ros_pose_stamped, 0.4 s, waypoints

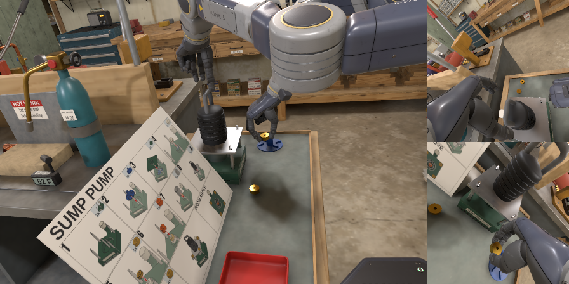R 450 -171 94, -12 -7 -99, 99 -12 -11, 19, tips 15 30 124, 24 64 126, 6 64 125, -10 43 56, -22 42 51. L 593 -127 294, 0 0 -100, -45 89 0, 84, tips 15 3 125, 24 -96 126, 6 -96 125, -10 -40 66, -21 -39 59. Base. Camera 441 638 546, 18 -85 -49, -98 -12 -15
right_pose: {position: {x: 0.4499, y: -0.1708, z: 0.0936}, orientation: {x: -0.745, y: -0.664, z: 0.068, w: 0.012}}
right_gripper: {position: 0.0186}
right_thumb: {thumb_x: 0.0153, thumb_y: 0.0303, thumb_z: 0.1238}
right_index: {index_x: 0.0237, index_y: 0.0639, index_z: 0.1258}
right_middle: {middle_x: 0.0057, middle_y: 0.0639, middle_z: 0.1252}
right_ring: {ring_x: -0.0097, ring_y: 0.0428, ring_z: 0.0556}
right_little: {little_x: -0.0216, little_y: 0.0417, little_z: 0.0511}
left_pose: {position: {x: 0.5935, y: -0.1265, z: 0.2945}, orientation: {x: 0.232, y: -0.973, z: -0.002, w: 0.001}}
left_gripper: {position: 0.0842}
left_thumb: {thumb_x: 0.0154, thumb_y: 0.0031, thumb_z: 0.1245}
left_index: {index_x: 0.0241, index_y: -0.0958, index_z: 0.1257}
left_middle: {middle_x: 0.0058, middle_y: -0.0963, middle_z: 0.1250}
left_ring: {ring_x: -0.0098, ring_y: -0.0399, ring_z: 0.0658}
left_little: {little_x: -0.0212, little_y: -0.0389, little_z: 0.0593}
base: {forward: 0.0000, left: 0.0000, turn_left: 0.000}

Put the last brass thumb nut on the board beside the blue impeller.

right_pose: {position: {x: 0.4377, y: -0.1553, z: 0.0367}, orientation: {x: -0.744, y: -0.664, z: 0.069, w: 0.012}}
right_gripper: {position: 0.0036}
right_thumb: {thumb_x: 0.0174, thumb_y: 0.0484, thumb_z: 0.1177}
right_index: {index_x: 0.0218, index_y: 0.0525, index_z: 0.1222}
right_middle: {middle_x: 0.0062, middle_y: 0.0548, middle_z: 0.1215}
right_ring: {ring_x: -0.0100, ring_y: 0.0423, ring_z: 0.0559}
right_little: {little_x: -0.0209, little_y: 0.0408, little_z: 0.0518}
left_pose: {position: {x: 0.5936, y: -0.1246, z: 0.2948}, orientation: {x: 0.231, y: -0.973, z: 0.002, w: 0.001}}
left_index: {index_x: 0.0240, index_y: -0.0960, index_z: 0.1257}
left_middle: {middle_x: 0.0057, middle_y: -0.0965, middle_z: 0.1250}
left_ring: {ring_x: -0.0099, ring_y: -0.0398, ring_z: 0.0658}
left_little: {little_x: -0.0212, little_y: -0.0390, little_z: 0.0587}
base: {forward: 0.0001, left: -0.0003, turn_left: 0.000}
